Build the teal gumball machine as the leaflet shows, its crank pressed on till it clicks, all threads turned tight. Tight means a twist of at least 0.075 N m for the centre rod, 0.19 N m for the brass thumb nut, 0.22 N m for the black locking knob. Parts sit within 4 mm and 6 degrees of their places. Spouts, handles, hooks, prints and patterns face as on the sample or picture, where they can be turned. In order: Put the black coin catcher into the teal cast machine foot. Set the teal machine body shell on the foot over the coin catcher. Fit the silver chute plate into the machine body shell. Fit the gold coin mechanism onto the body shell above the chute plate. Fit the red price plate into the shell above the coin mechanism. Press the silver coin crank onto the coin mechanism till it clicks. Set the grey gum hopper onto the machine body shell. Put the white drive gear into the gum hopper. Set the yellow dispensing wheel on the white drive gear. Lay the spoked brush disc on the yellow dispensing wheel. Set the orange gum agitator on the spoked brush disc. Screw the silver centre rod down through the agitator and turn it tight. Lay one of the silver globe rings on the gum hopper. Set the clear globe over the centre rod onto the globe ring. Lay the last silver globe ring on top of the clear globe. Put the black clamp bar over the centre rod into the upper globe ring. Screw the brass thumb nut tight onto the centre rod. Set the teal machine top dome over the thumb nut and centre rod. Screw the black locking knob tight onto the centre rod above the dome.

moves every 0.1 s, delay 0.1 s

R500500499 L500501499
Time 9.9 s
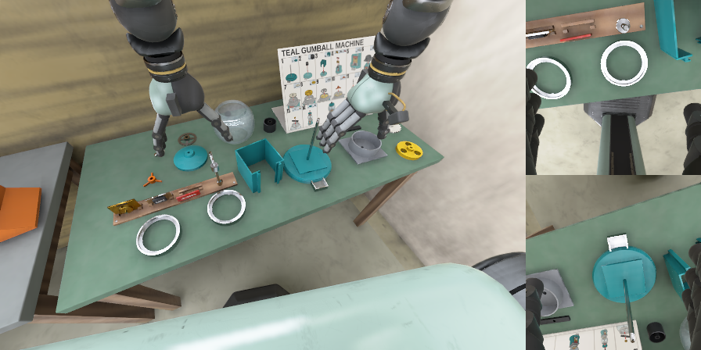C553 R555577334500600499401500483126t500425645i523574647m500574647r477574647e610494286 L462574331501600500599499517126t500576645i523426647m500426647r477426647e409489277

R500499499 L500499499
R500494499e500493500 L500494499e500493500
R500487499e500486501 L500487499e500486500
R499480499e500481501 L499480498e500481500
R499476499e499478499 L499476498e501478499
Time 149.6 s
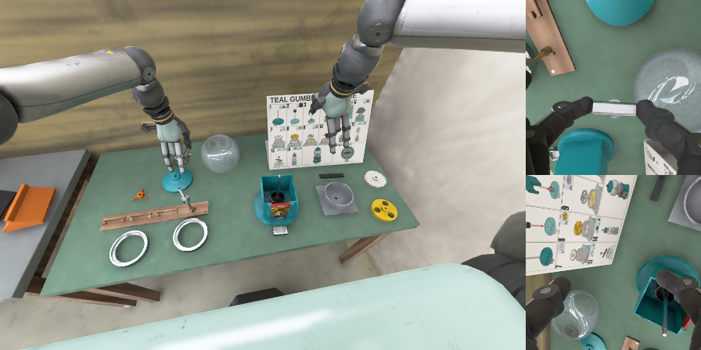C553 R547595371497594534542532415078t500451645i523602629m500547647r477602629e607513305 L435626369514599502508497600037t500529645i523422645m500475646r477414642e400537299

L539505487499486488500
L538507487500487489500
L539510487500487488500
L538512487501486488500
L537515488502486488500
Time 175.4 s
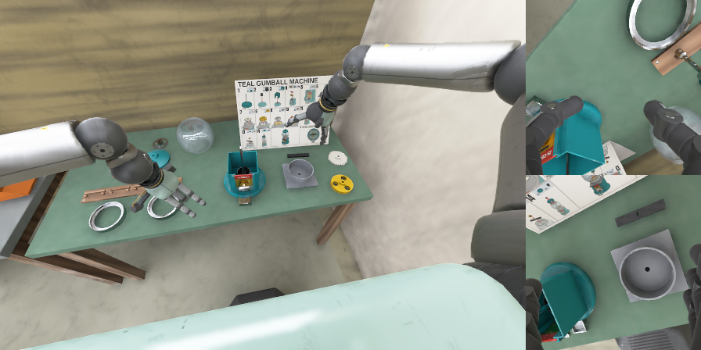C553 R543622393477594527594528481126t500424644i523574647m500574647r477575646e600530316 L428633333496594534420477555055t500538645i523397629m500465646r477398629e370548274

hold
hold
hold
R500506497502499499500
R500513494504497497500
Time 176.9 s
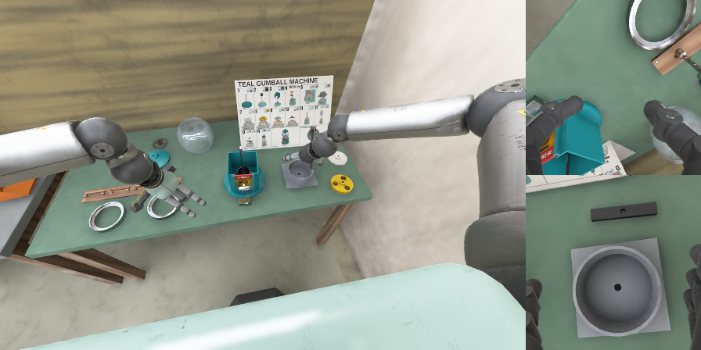C553 R544655382493584553600502509126t500424644i523574647m500574647r477575646e604550316 L429633333496594534420477555055t500538645i523397629m500465646r477398629e370548274

R501508497e503508499
R500502499501500500500
hold
R500500499
R500502498
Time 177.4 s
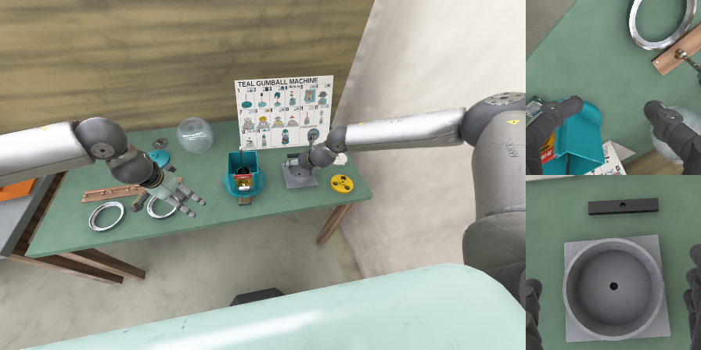C553 R544657382494583556599500511126t500424644i523574647m500574647r477575646e604552316 L429633333496594534420477555055t500538645i523397629m500465646r477398629e370548274

R499508497
R498515495
R499520496500500499500
R500520499
R500519499
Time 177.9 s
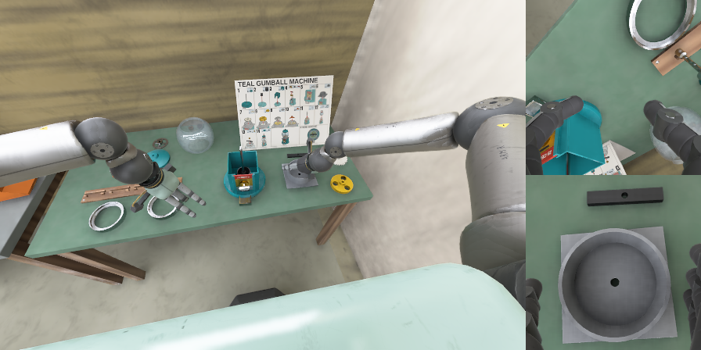C553 R544664381494583555599499511126t500424644i523574647m500574647r477575646e602557317 L429633333496594534420477555055t500538645i523397629m500465646r477398629e370548274

R501516499
R501510499
R500503499
hold
hold
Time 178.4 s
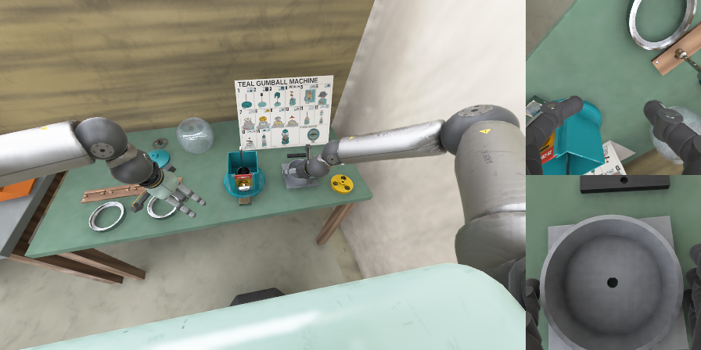C553 R544669381495583556599499511126t500424644i523574647m500574647r477575646e601559317 L429633333496594534420477555055t500538645i523397629m500465646r477398629e370548274

Rt500503500i500498500m500498500r500498500
Rt500506500i500495500m500495500r500494500
Rt500506500i500495500m500495500r500495500
Rt500505500i500495500m500495500r500495500
Rt500504500i500496500m500495500r500495500
Rt500503500i500495500m500495500r500495500
Rt500503500i500496500m500496500r500495500
Rt500503500i500496500m500496500r500495500
Rt500503500i500496500m500496500r500499500
Rt500499500i500496500m500496500
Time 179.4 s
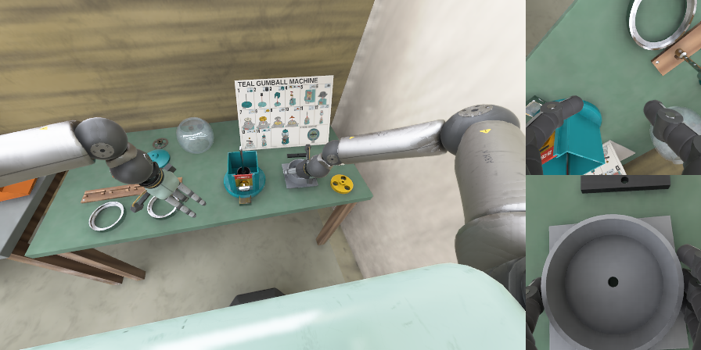C553 R544669381494583556599499511111t500433645i523561647m500562647r477564646e601559317 L429633333496594534420477555055t500538645i523397629m500465646r477398629e370548274

Ri500496500m500501500
Ri500496500
Ri500496500
Ri500496500
Rt500508502i500498501m500497501r500497501
Rt500520503i500493501m500491502r500491502
Rt500531502i500487501m500485502r500485502
Rt500532501i500484501m500485501r500482502
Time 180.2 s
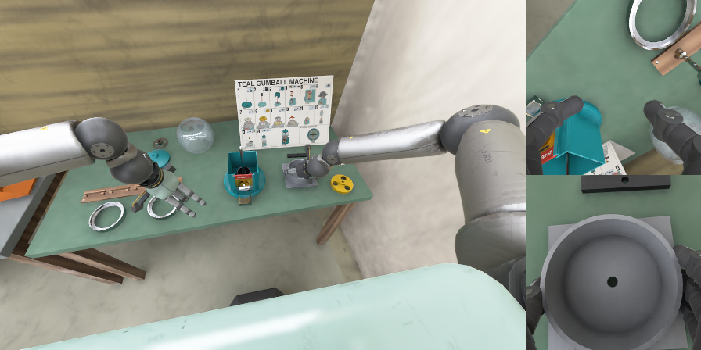C553 R543669381494583556599499511107t500436645i523557647m500561647r477564647e601559317 L429633333496594534420477555055t500538645i523397629m500465646r477398629e370548274

Ri500483501m500484501r500480502
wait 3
R500491499
R500481499
R499470500
R496463499
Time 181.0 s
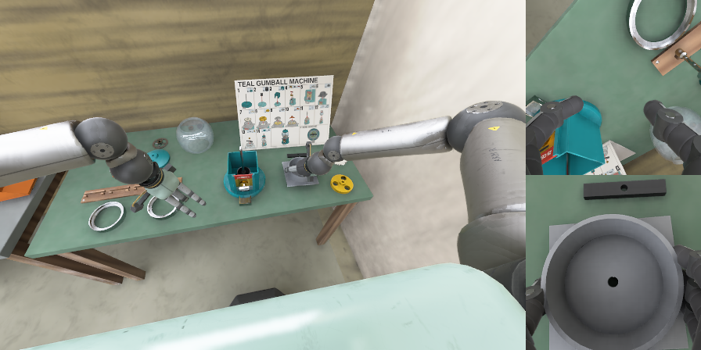C553 R543662380495583555599499511107t500436645i523557647m500561647r477564647e603555316 L429633333496594534420477555055t500538645i523397629m500465646r477398629e370548274

R492456499
R489452498
R486449498e497474502
R486450498500501500500e494472502
R485448498e493473502
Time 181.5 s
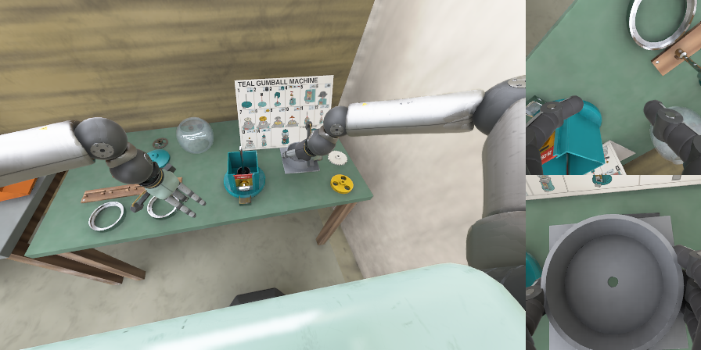C553 R538636380495583556599500510107t500436645i523557647m500561647r477564647e604542316 L429633333496594534420477555055t500538645i523397629m500465646r477398629e370548274

R485448498e493474501
R484450497e491474501
R481451497e487473502
R475453497e480475505
R469458496500501501500e473475507
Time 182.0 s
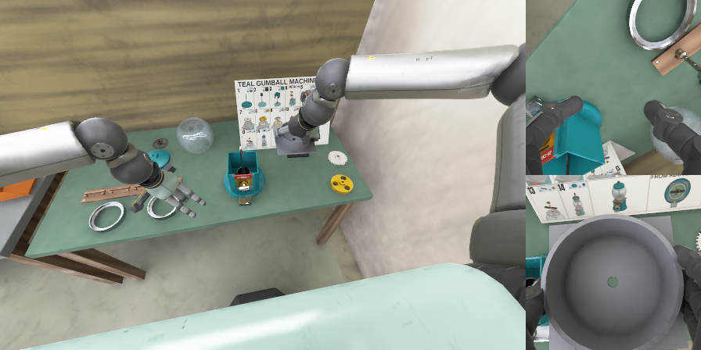C553 R528609379495583556600500510107t500436645i523557647m500561647r477564647e597528317 L428633333496594534420477555055t500538645i523397629m500465646r477398629e370548274

R461469495
R453479494
R449491493e450484511
R449501493e446484508
R450508493e447494508
